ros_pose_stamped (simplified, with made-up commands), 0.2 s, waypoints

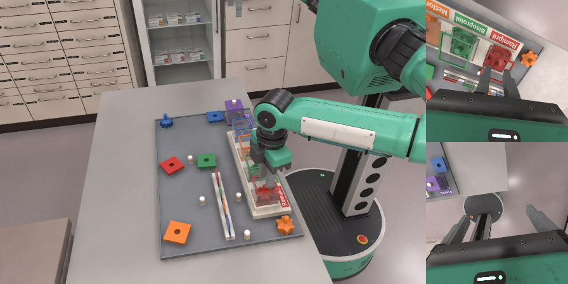R 416 -268 317, 0 0 -100, 0 -100 0, 110. L 492 380 116, 1 0 -100, -20 98 -1, 24. Base. Camera 709 896 716, -12 -74 -66, -98 19 -3
right_pose: {position: {x: 0.4159, y: -0.2677, z: 0.3167}, orientation: {x: 1.000, y: 0.000, z: -0.001, w: 0.000}}
right_gripper: {position: 0.1100}
left_pose: {position: {x: 0.4924, y: 0.3800, z: 0.1161}, orientation: {x: -0.103, y: 0.995, z: -0.003, w: 0.005}}
left_gripper: {position: 0.0236}
base: {forward: 0.0000, left: 0.0000, turn_left: 0.000}

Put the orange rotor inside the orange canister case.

right_pose: {position: {x: 0.4158, y: -0.2677, z: 0.3167}, orientation: {x: 1.000, y: 0.000, z: -0.001, w: -0.001}}
left_pose: {position: {x: 0.4833, y: 0.4050, z: 0.1205}, orientation: {x: -0.103, y: 0.995, z: -0.003, w: 0.004}}
left_gripper: {position: 0.0333}
base: {forward: 0.0000, left: -0.0001, turn_left: 0.000}
